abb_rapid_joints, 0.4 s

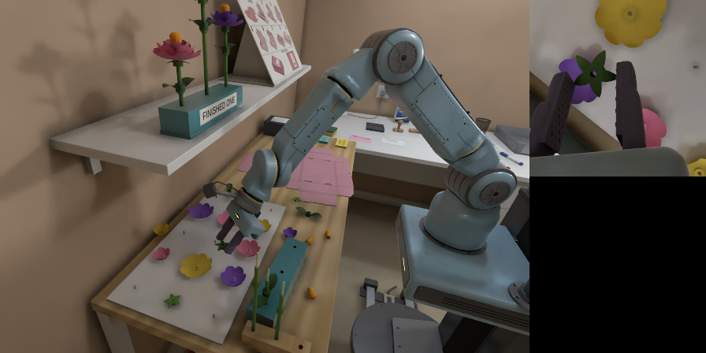R joints -19 43 9 100 73 10 80, 617 311 89, 41 45 -79, 75 -67 0, 36. Torso joints 481. Base. Camera 390 753 535, 25 -83 -50, -95 -32 6
MoveAbsJ [-18.7,43.1,9.2,100.5,72.9,10.1,80.0], vmax, fine, tool0;
g_MoveTo 36.1;
Set_torso [480.8];
Set_base [0.0,0.0,0.0];

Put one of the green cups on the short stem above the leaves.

MoveAbsJ [-24.9,38.1,3.1,99.4,54.1,26.9,81.5], vmax, fine, tool0;
g_MoveTo 31.3;
Set_base [0.0,0.1,0.0];
